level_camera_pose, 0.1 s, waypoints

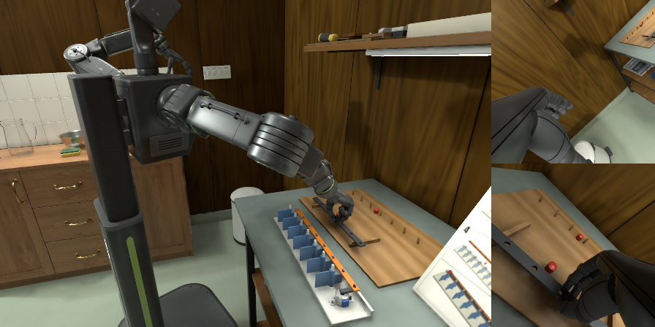R 261 475 730, 0 100 0, 97 0 25, 13, tips 13 26 105, 20 52 106, 5 50 106, -8 34 53, -17 33 48. L -297 79 1291, 0 100 -1, -99 0 -17, 81, tips 13 10 103, 18 -89 104, 3 -90 105, -11 -90 102, -24 -88 86. Camera 1310, -1 36 93, 100 4 0
R565619433500600500597500525013t500500500i500500500m500500500r500500500l500500500 L426520573500600499401500483081t500500500i500500500m500500500r500500500l500500500

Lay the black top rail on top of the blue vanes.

R565610433500600500597500525000t500507498i500498500m500497499r499501498l500501499 L425520573500600499401500483081
